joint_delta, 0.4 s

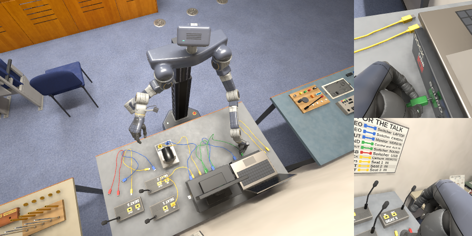R joints 83 63 -35 121 43 -100 47, 409 -470 475, 46 -3 -89, 60 -72 34, 20, tips 15 23 124, 15 71 125, 7 43 74, -10 40 66, -21 39 60. L joints 19 41 -56 50 2 -64 139, 654 216 38, 55 -29 -79, 0 -94 34, 1, tips 15 -36 124, 16 -59 125, 6 -45 63, -10 -43 56, -22 -42 51. Torso joints 709. Base. Camera 796 -407 1477, -40 16 -90, 37 93 0

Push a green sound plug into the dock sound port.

R499500499499499501500500t500501500i500500500m500500500r500500500l500500500 L491507503487503506501499t504475490i505524489m500500501r500501500l501501500 B500500500
